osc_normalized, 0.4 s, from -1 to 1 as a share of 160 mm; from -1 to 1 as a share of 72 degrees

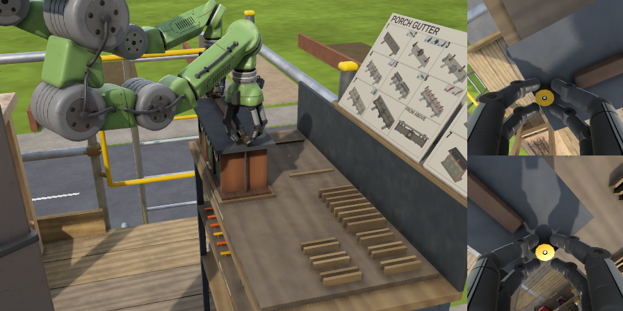R 487 -199 201, 0 0 -100, 24 -97 0, 14, tips 19 -15 146, 18 14 147, -18 15 146, -18 -15 147. L 695 134 201, -1 0 -100, -85 -52 0, 14, tips 18 15 147, 18 -15 146, -18 -15 146, -18 14 147. Base. Camera -339 -980 685, 64 64 -43, 70 -72 -2

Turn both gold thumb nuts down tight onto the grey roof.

[0.002, 0.003, -0.029, 0.000, 0.000, 0.000, 0.97, -0.006, 0.037, -0.005, 0.000, -0.045, 0.000, 0.000, -0.044, -0.003, 0.000, 0.054, -0.001, -0.002, 0.006, -0.031, 0.000, 0.000, 0.000, 0.98, 0.000, -0.043, 0.004, 0.000, 0.042, 0.000, 0.000, 0.042, 0.000, 0.000, -0.045, 0.000, 0.000, 0.000, 0.000]
